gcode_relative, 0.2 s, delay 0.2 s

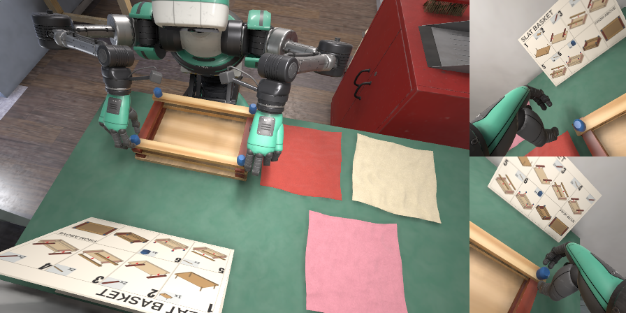R 593 -130 911, -1 -1 -100, 99 -11 -1, 33, tips 15 23 124, 24 71 125, 6 71 125, -9 39 64, -22 40 58. L 657 222 970, 1 0 -100, -100 9 -1, 44, tips 15 -18 124, 24 -76 125, 6 -76 125, -10 -41 66, -22 -39 60. Base. Camera 952 198 1511, -48 -4 -88, -10 99 1

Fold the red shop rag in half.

T1 G91 G1 X-0.3 Y0.2 Z7.9 A0.0 B0.0 C0.0 S45.0
T1 M100 (thumb) -0.1 -2.5 0.0
T1 M100 (index) 0.0 1.4 0.0
T1 M100 (middle) 0.0 1.4 0.0
T1 M100 (ring) 0.0 1.0 0.2
T1 M100 (little) 0.4 -0.5 1.1
T2 G91 G1 X-3.2 Y0.0 Z0.3 A0.0 B0.0 C-0.3 S43.9
